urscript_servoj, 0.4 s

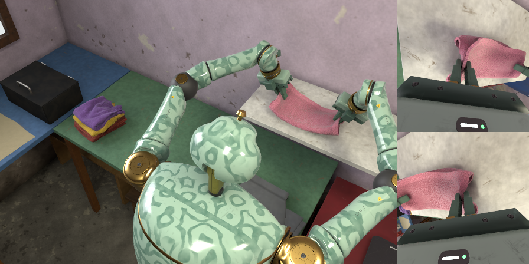R joints 107 27 -83 63 -110 96 6, 641 -126 424, 29 33 -90, 10 -94 -31, 8. L joints 113 18 -93 59 -99 89 13, 643 91 426, 29 -34 -89, -10 -94 33, 9. Torso joints 381. Base. Camera -379 -237 1296, 57 40 -72, 57 -82 0
servoj([1.8741, 0.4701, -1.4446, 1.1057, -1.9113, 1.6767, 0.0998]) # right
rq_move(237) # right
servoj([1.9759, 0.3135, -1.6312, 1.0282, -1.7363, 1.5504, 0.2217]) # left
rq_move(233) # left
set_torso([0.381])
set_base([0.000, 0.000, 0.0000])

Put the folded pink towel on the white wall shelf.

servoj([1.8554, 0.4588, -1.4421, 1.0666, -1.8998, 1.6647, 0.0684]) # right
rq_move(241) # right
servoj([1.9546, 0.3016, -1.6278, 0.9876, -1.7268, 1.5407, 0.1951]) # left
rq_move(242) # left
set_base([0.000, 0.000, -0.0001])
